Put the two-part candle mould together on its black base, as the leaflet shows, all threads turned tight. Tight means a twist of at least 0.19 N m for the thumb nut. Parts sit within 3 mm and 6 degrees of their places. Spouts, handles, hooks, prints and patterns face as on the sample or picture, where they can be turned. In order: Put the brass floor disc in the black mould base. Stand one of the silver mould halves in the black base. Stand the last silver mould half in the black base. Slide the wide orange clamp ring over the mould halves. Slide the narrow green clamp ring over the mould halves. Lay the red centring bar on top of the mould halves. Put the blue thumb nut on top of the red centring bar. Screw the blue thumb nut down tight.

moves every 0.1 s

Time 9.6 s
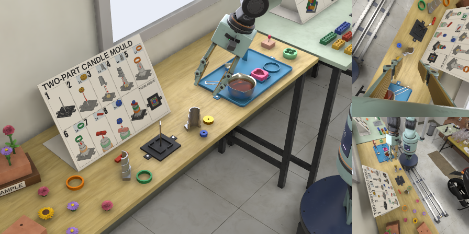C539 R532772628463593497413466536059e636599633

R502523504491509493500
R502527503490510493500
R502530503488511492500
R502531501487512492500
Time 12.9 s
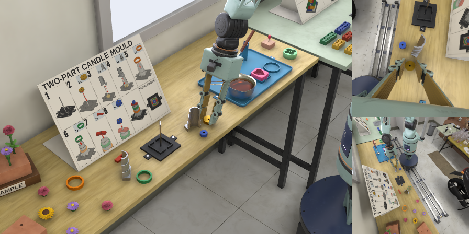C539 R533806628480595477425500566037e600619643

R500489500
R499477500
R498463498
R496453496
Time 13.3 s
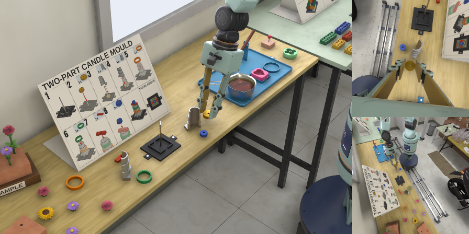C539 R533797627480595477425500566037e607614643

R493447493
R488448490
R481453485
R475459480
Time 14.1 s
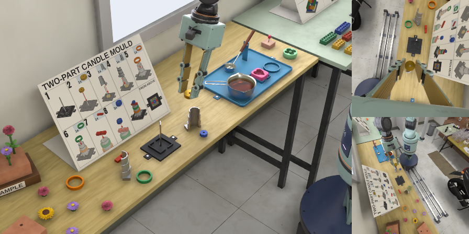C539 R513766611482596478425501566037e618608633

R457506464
R459508466
R464513469
R470516475
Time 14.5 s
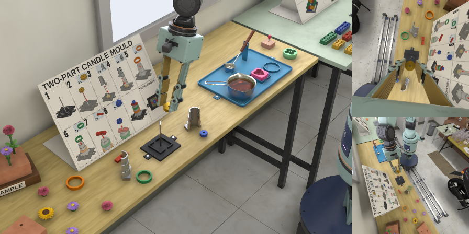C539 R498768598482596478425501566037e604616626

R480517483
R491514492
R498508497
hold
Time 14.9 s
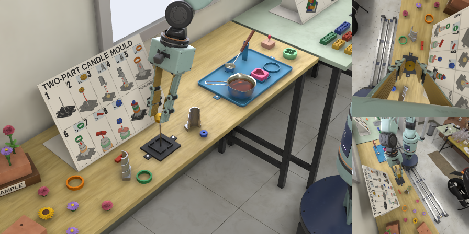C539 R491774592481595477425501566037e599620623

R500500500
hold
hold
hold
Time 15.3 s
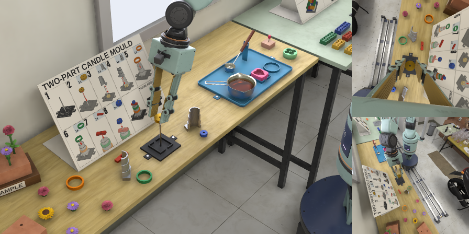C539 R491775591480595477425500566037e599620623

hold
R500501501
R500503501
R500505500
R500505500
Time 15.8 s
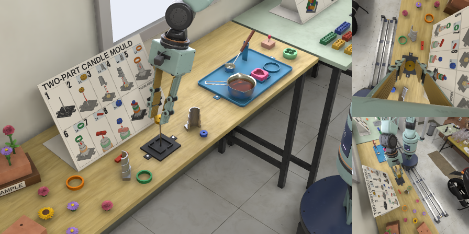C539 R491776592480595476425501566037e598620623

R500505500
R500505500
R500506500
R500506500
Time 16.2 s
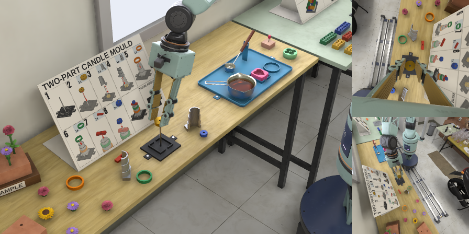C539 R491779592480595476425500566037e597621623

R500505500
R500503501
hold
R500501500
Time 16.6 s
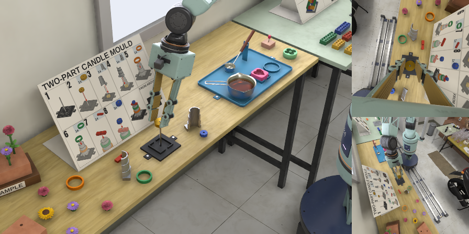C539 R491780592480595476425500566037e596622623

R500501499
R501502499
R501502500
R501502501
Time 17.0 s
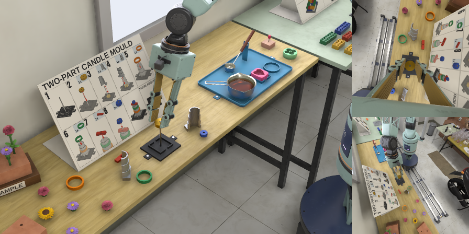C539 R491780592480595477425500566037e596622623

R500501501
R500501500
R500502500
hold
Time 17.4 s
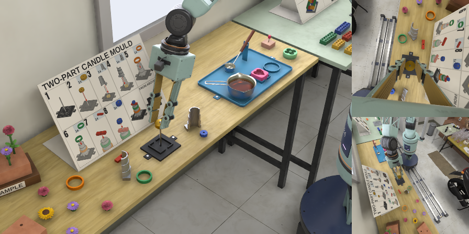C539 R491781592480595477425500566037e596622623

hold
hold
R500507500
R500516500
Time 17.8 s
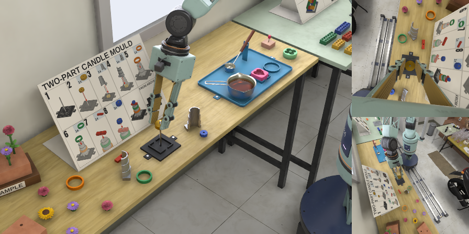C539 R491783592480595476425500566037e595623623

R500527500
R500532501
R500534500
R500531500
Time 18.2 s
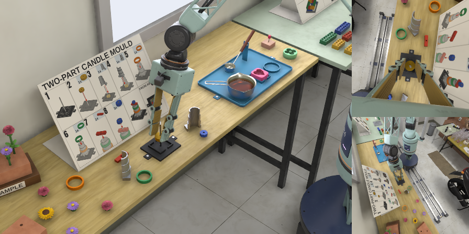C539 R491797592480595476425501566037e588629622

R500523500
R500516501
R501509501
R501506500
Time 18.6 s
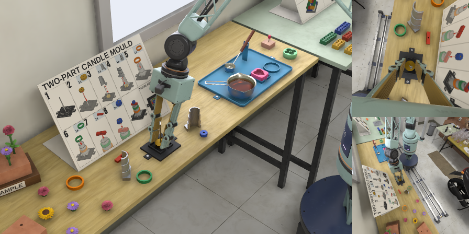C539 R491803592480595476425500566037e584632621

R500503500
hold
hold
hold
R500500500500500500519
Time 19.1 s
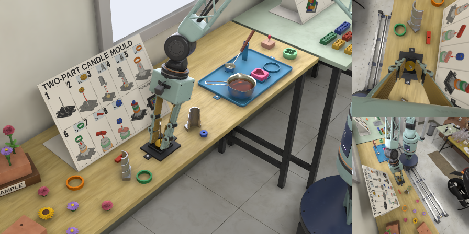C539 R491804592480595476425501566037e583633621

hold
hold
R501500500
R501499500
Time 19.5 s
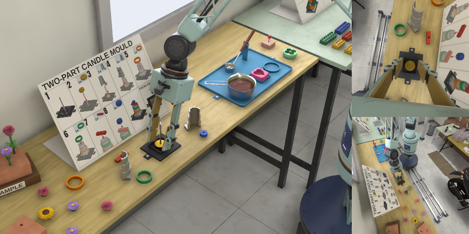C539 R491804592480595476425501566056e583633621

R500491500
R499481499500502500500
R494473493500508500500
R488472486500514500500
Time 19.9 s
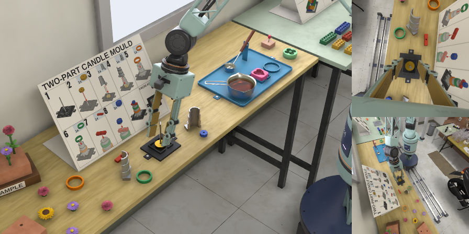C539 R490797591479595477428501570056e587629621

R483474480501517500500
R480477478501517501500
R478481475500517501500
R478482475499518502500
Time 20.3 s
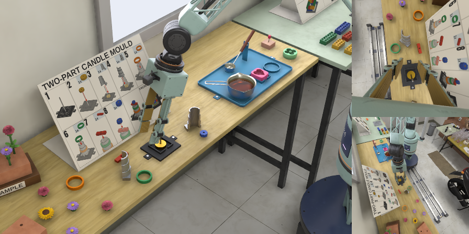C539 R482786581474595484448500585057e590628614

R477484474499518502500
R477485474500518502500
R476487473500518502500
R477489473500518502500
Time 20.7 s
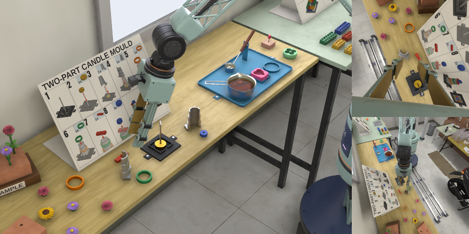C539 R473781572469595490469500595056e590630605

R477494474500517502500
R479499475499515502500
R485506483499511502500
R493509492500506502500
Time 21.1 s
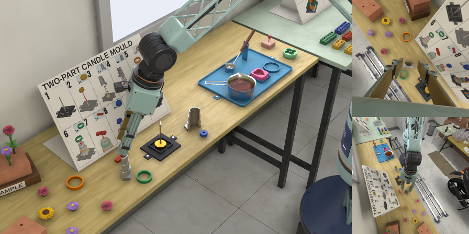C539 R464779560467594498494500600057e586636596

R498508498
hold
hold
R500500500
